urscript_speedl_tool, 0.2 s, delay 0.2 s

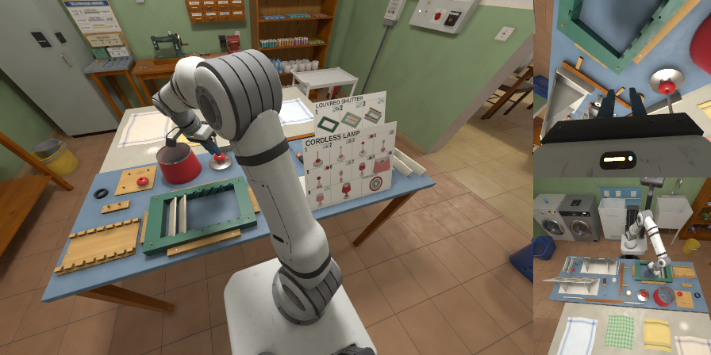R -198 447 524, 36 93 10, -82 26 51, 26. Base. Camera 656, 0 75 66, 100 0 0

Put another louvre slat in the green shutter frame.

speedl(in_tool([-0.191, 0.200, 0.028, -0.19, 0.40, 0.88]), a=5)
rq_move(195)
set_base([0.000, 0.000, 0.00])
